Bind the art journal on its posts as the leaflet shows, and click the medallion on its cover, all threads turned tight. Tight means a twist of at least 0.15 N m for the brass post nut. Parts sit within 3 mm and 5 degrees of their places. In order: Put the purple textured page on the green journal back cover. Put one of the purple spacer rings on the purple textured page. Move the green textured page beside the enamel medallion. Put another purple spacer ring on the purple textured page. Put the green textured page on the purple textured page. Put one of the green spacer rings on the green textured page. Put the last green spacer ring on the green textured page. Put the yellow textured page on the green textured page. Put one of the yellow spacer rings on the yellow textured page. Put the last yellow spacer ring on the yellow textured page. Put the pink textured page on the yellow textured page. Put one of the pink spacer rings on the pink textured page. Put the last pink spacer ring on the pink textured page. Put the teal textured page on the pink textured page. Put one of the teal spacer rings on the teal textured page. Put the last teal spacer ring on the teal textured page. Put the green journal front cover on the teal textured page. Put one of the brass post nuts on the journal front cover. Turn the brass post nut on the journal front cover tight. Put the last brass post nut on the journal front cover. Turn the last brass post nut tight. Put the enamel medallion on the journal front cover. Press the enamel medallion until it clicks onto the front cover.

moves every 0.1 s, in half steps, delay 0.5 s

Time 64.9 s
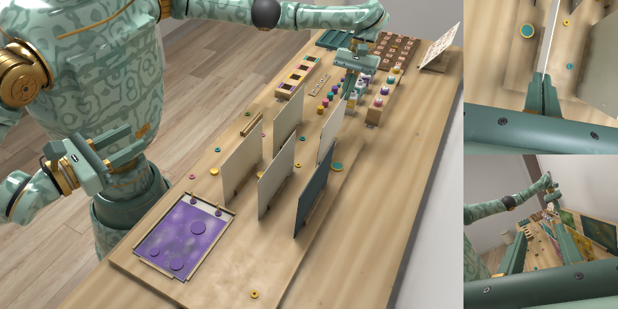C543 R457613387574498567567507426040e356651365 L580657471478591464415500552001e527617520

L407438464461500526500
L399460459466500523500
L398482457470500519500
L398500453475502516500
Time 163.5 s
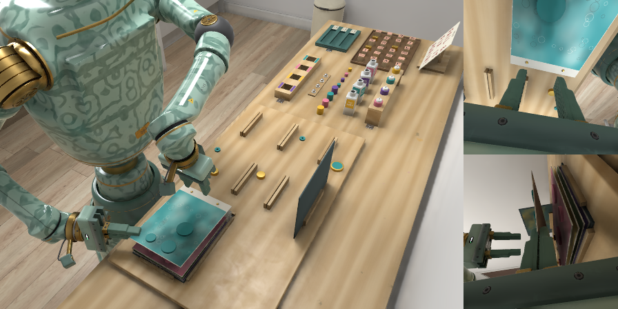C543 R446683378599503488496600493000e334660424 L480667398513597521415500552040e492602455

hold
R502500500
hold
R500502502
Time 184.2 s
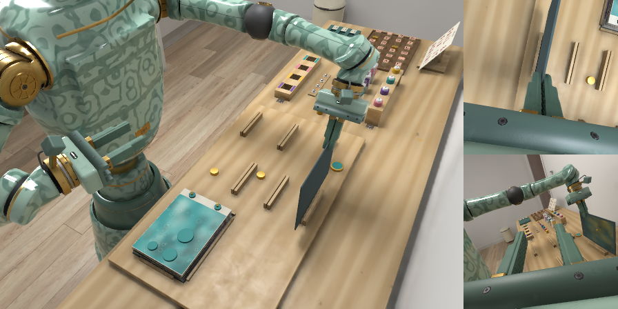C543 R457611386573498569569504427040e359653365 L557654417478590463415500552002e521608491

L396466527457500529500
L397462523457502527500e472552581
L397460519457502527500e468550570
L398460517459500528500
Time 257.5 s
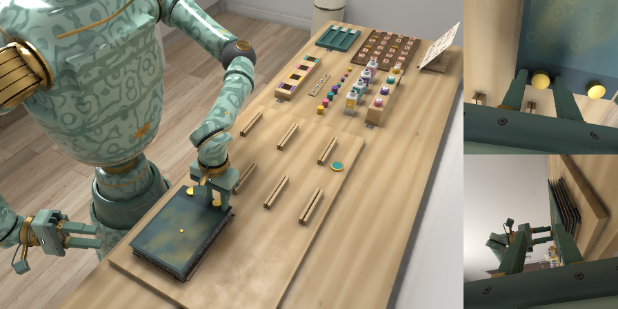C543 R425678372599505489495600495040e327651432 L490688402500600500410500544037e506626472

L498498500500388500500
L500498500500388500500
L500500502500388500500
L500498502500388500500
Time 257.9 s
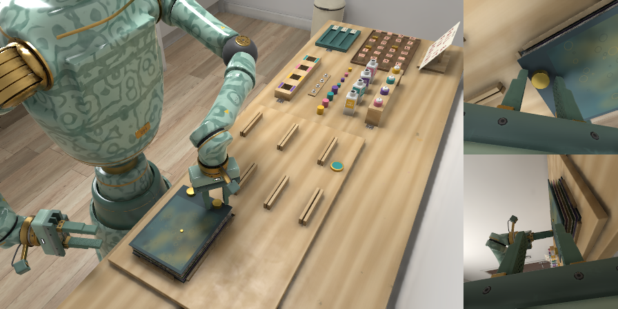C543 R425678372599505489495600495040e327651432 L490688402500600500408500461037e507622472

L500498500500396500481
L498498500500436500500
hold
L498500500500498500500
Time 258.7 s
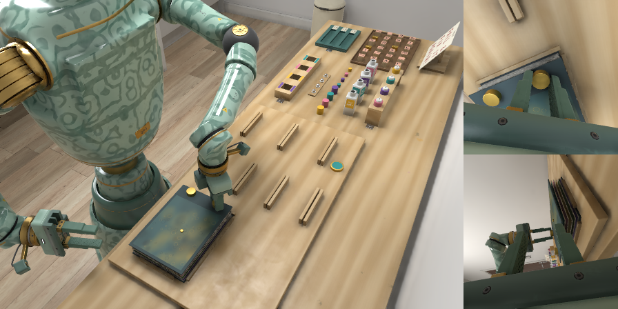C543 R425678372599505489495600495040e327651432 L490687402500600500540500408024e507614470

L500500502500612500500
L500500500500612500500
L500500500500612502500
L498500500500612502500
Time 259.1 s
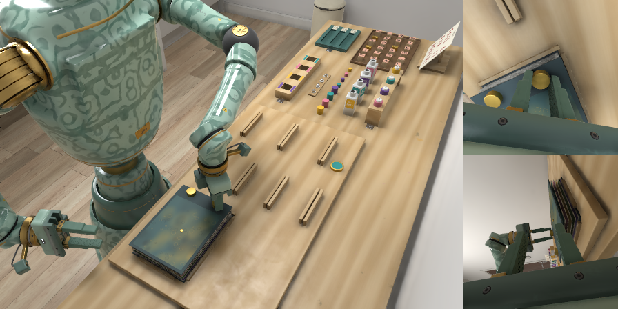C543 R425678372599505489495600495040e327651432 L490687402500600500525500403024e507615470

L498500500500612502500
L498500500500612502500
L498500500498612502500
L498500500498612502500
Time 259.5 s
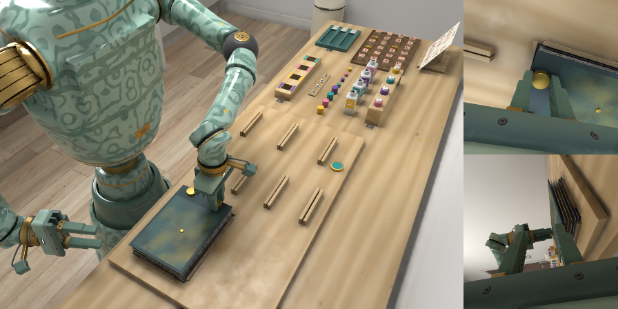C543 R425678372599505489495600495040e327651432 L490687402500600500435500424024e507621471

L498500502500612502500
L498500500500612502500
L498500500500612502500
L498500500500612500500
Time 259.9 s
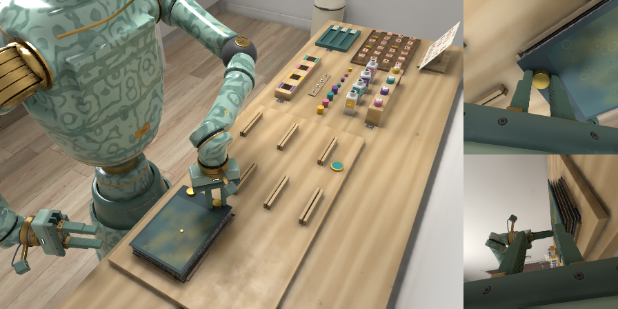C543 R425678372599505489495600495040e327651432 L490687402500600501401500488024e506624471

L498500500500612500500
L498500500500612502500
L498500500500612502500
L498500500500612500500
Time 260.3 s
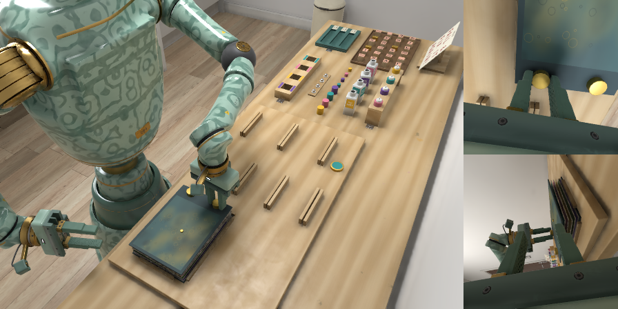C543 R425678372599505489495600495040e327651432 L490687402500600500434500575024e505628472

L498500500500612500500
L498500500500612502500
L500500502500612502500
L500500502500612502500
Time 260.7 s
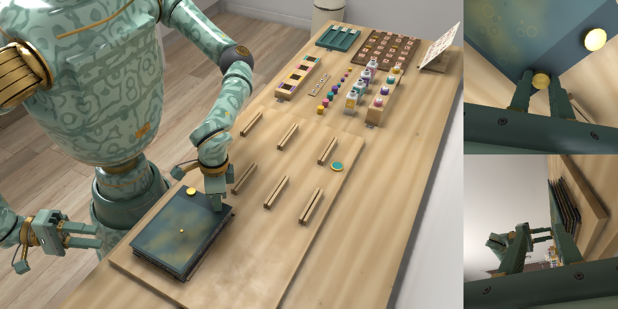C543 R425678372599505489495600495040e327651432 L490687402500600500503500600024e504630473

L500500500500612502500
L500500500500612502500
L500500500498604502500
L500500500500564502500
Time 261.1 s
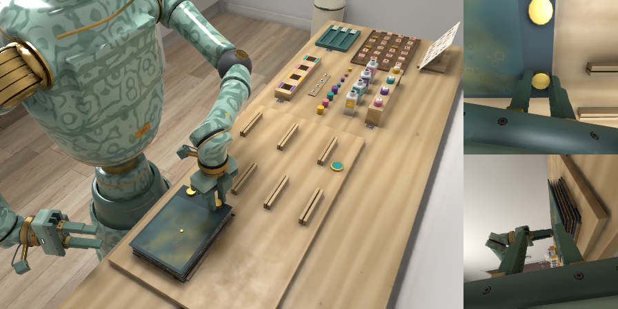C543 R425678372599505489495600495040e327651432 L490688402500600500578499563024e503633473

hold
hold
L500500500500500500500
hold
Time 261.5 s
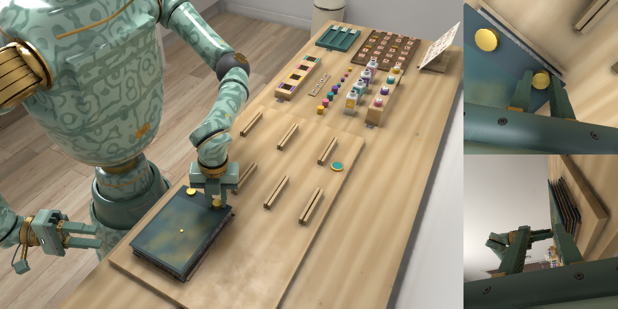C543 R425678372599505489495600495040e327651432 L490688402501600501598500482024e502635473

L500500500500500500513
hold
hold
L498500502
L498500502500492500500
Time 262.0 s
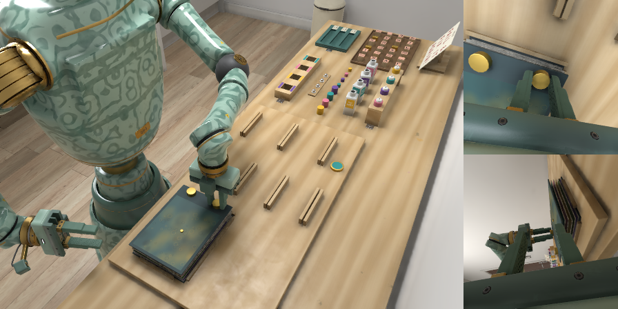C543 R425678372599505489495600495040e327651432 L490688402500600500589500455024e501636473

L500500500500452500500
L500498500500410500500
L500498502500392500500
L500498502500388498500
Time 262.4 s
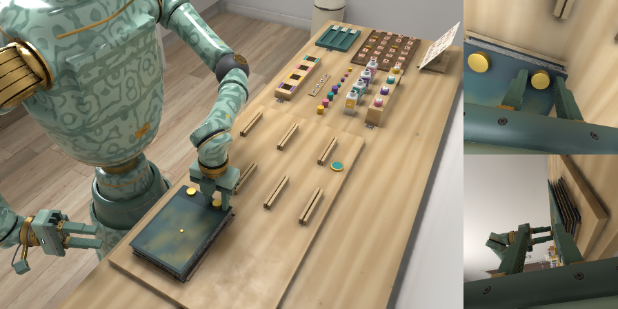C543 R425678372599505489495600495040e327651432 L490688402500600500589500455037e501636473

L500498500500388498500
L500500500500388500500
L500500500500388500500
L500498500500388500500
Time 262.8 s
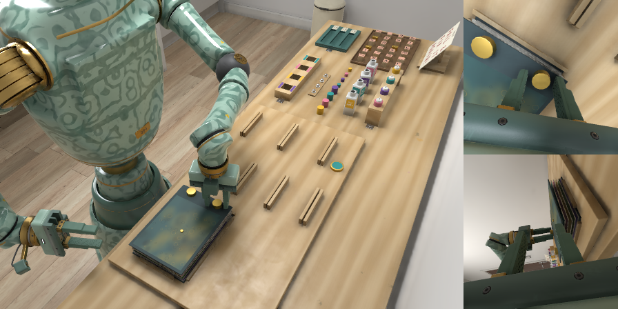C543 R425678372599505489495600495040e327651432 L490688402500600500599500489037e502635473

L500498500500388500500
L500500502502388498500
L500500502502388498500
L500498500500390500500
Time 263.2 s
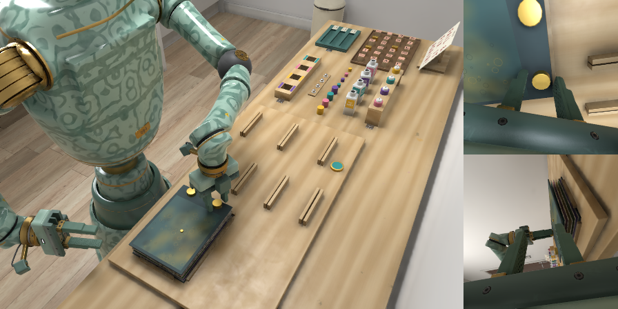C543 R425678372599505489495600495040e327651432 L490688402500600500573500568037e503633473

L500498500500390500500
L500500502500388500500
L498500502500388500500
L500498500500388498500
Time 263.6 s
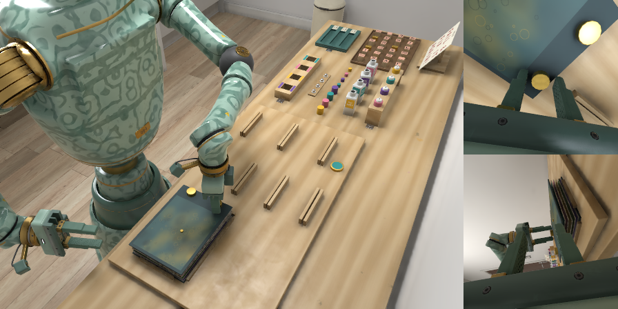C543 R425678372599505489495600495040e327651432 L490688402500600500496500600037e504630473

L500498500500388498500
L500500502500388500500
L500498502500388500500
L500498500500388500500
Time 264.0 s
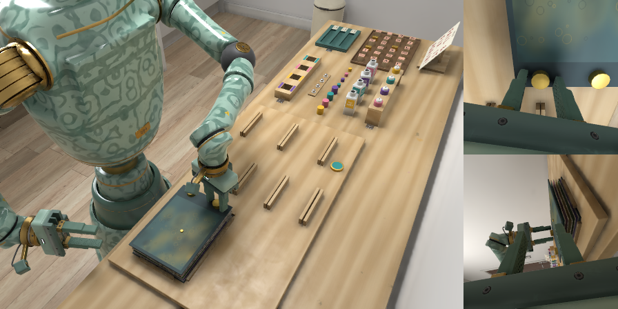C543 R425678372599505489495600495040e327651432 L490688402500600500415500553037e506626472

L500498500500388500500e503476494
L498500500500388500500
L500498500500390500500
L500498502500390500500
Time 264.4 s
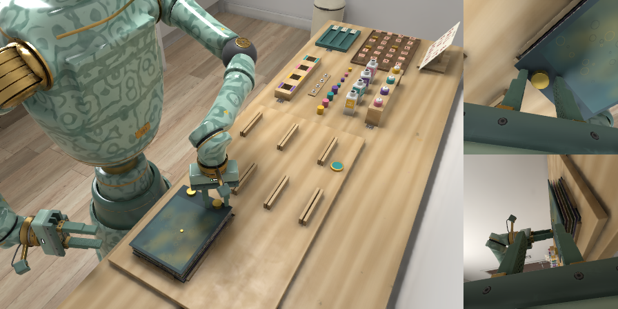C543 R425678372599505489495600495040e327651432 L490688402501600500402501481037e506624472

L500498502500388500500
L498500500500396500481
L498500500500436500500
L500500500500478500500
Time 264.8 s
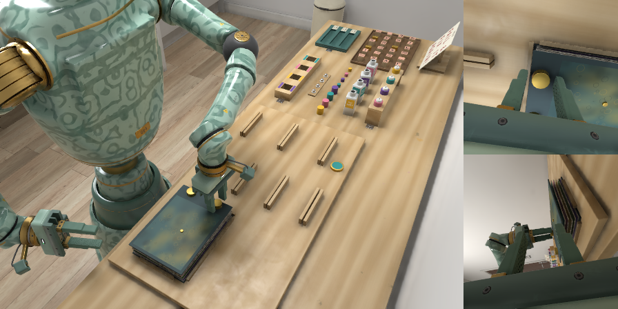C543 R425678372599505489495600495040e327651432 L490688402501600500450500413037e507619471

hold
L500500500500508500493
L500500500500548500504
L500500500500590500500
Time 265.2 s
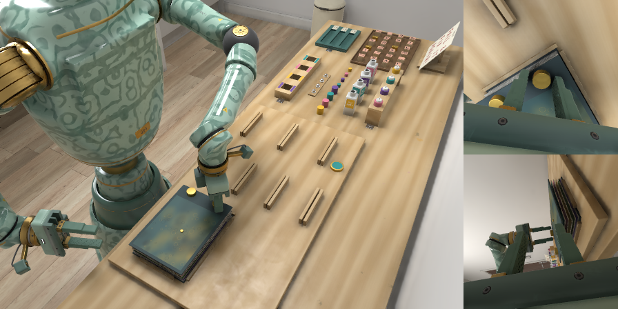C543 R425678372599505489495600495040e327651432 L490688402500600500531500405024e507615470

L500500500500608500500
L500500500500612502500
L500500500500612502500
L500500500500612500500
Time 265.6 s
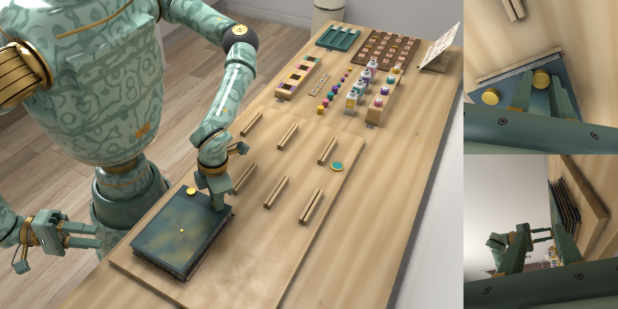C543 R425678372599505489495600495040e327651432 L490688402500600500538500407024e507614470

L498500500500612502500
L498500500500612502500
L498500500498612502500
L498500500498612502500
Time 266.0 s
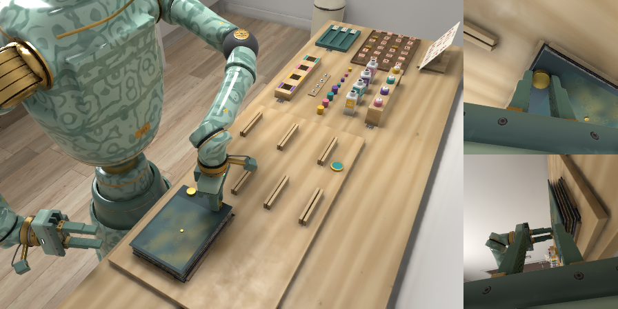C543 R425678372599505489495600495040e327651432 L490688402500600500453500412024e507619471

L498500500500612502500
L498500500500612502500
L498500500500612502500
L498500500500612502500
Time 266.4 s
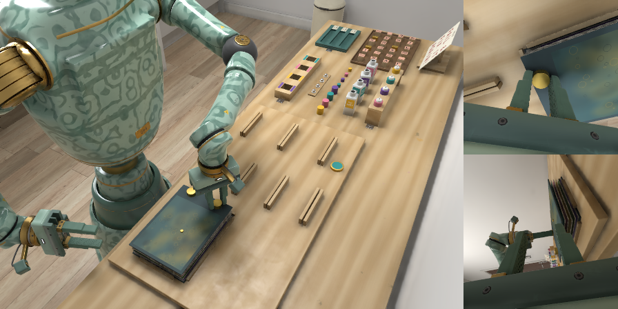C543 R425678372599505489495600495040e327651432 L490688402500600501406501467024e506623471

L498500500500612502500
L498500500500612502500
L498500500500612500500
L498500502500612500500
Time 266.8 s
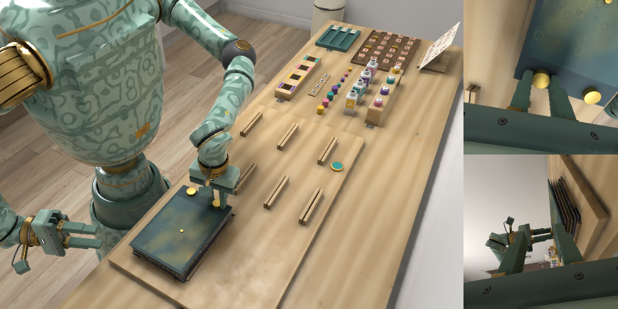C543 R425678372599505489495600495040e327651432 L490688402500600500419500559024e505627472

L498500502500612502500
L500500500500614502500
L500500500500614500500
L500500500498612500500
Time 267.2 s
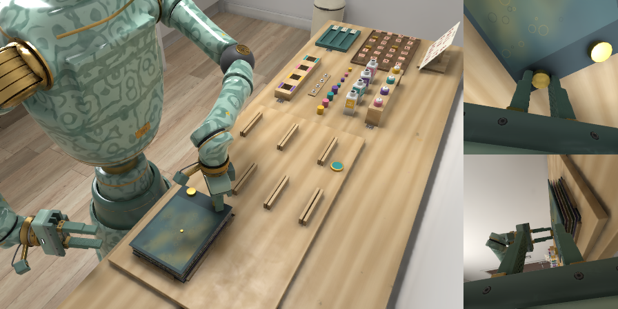C543 R425678372599505489495600495040e327651432 L490688402500600500481500598024e505630473

L500500500498614502500
L498500500500614502500
L498500500500614500500
L498500500500606500500
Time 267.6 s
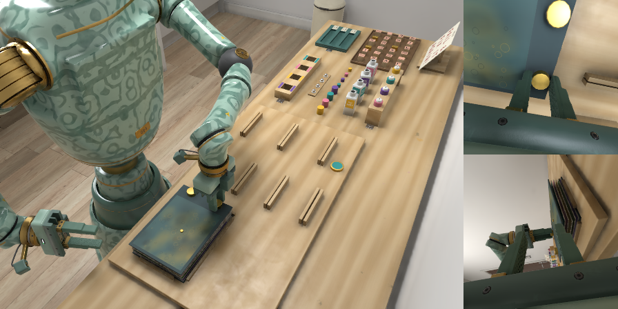C543 R425678372599505489495600495040e327651432 L490688402500600500562500578025e503632473

L498500500500566502500
hold
L500500502500504500500
hold
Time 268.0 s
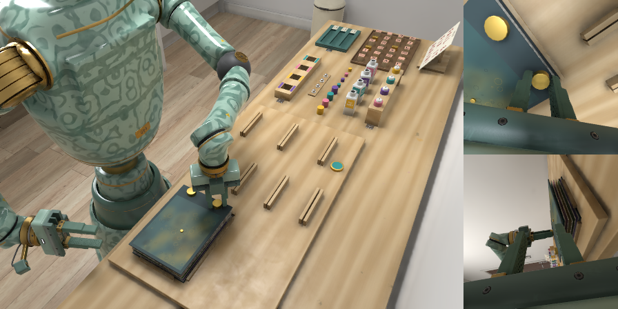C543 R425678372599505489495600495040e327651432 L490688402500600500600500494024e502635473

L500500502500504500500
L500500502500526500500
L500500502500544500500
L498500500500532500500
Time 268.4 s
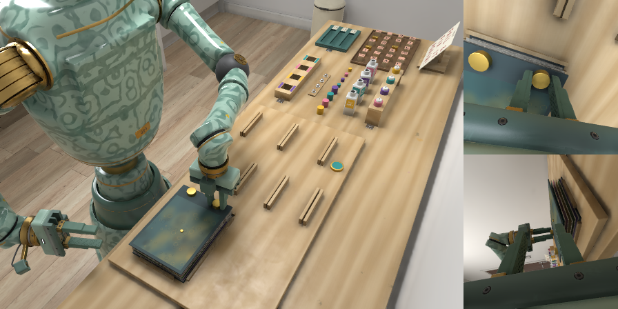C543 R425678372599505489495600495040e327651432 L490688401500600500590500456024e501636473

hold
hold
L498500500500502502515
hold
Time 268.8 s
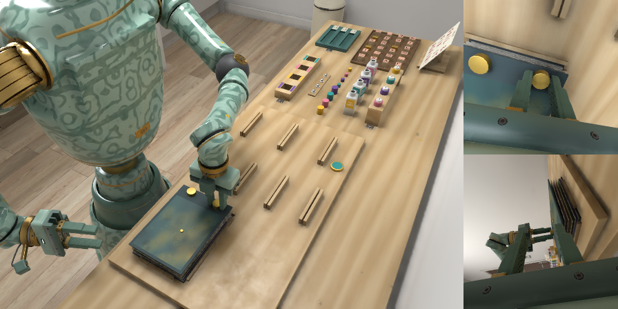C543 R425678372599505489495600495040e327651432 L490688402500600500586500448024e501636473

L500498500500500500500
hold
L500496502
L500482502
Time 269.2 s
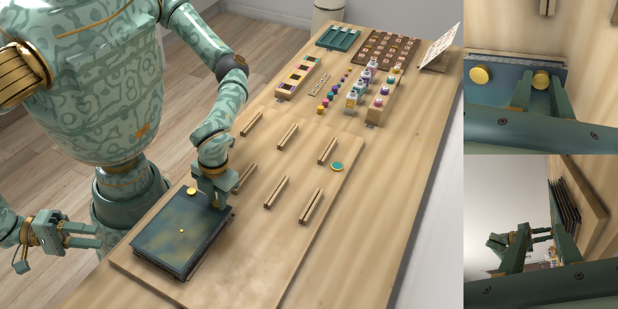C543 R425678372599505489495600495040e327651432 L490688402500600500577500437024e501636473

L508468503498496500500
L538470516494478499500
L574482533492458499503
L592496542488448498500
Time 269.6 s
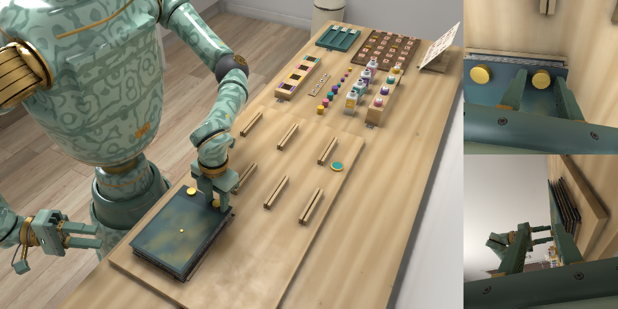C543 R425678372599505489495600495040e327651432 L490688402500600500577500436039e501636473

L596506544488446498503
L596510544488444498500
L596510542488444498500
L596512544488446498500
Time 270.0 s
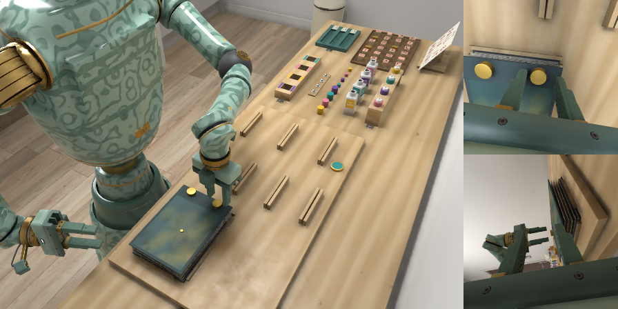C543 R425678372599505489495600495040e327651432 L493683403501600498581498442039e505634476

L598510545488446496504
L598510545488446496500
L596510544487446496500
L596510546487444496500
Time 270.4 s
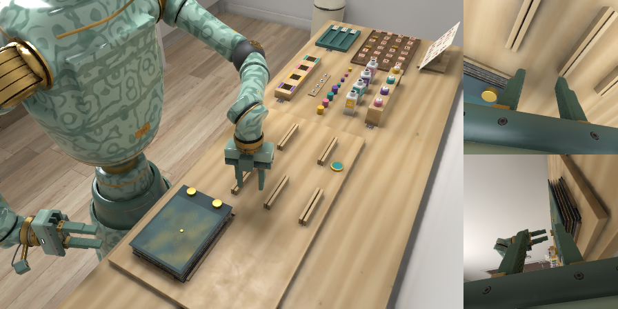C543 R425678372599505489495600495040e327651432 L514683413504599490598494480044e514635491

L598510547488444498503
L598510547488446498500
L596510546488446496500
L598510547488446496500
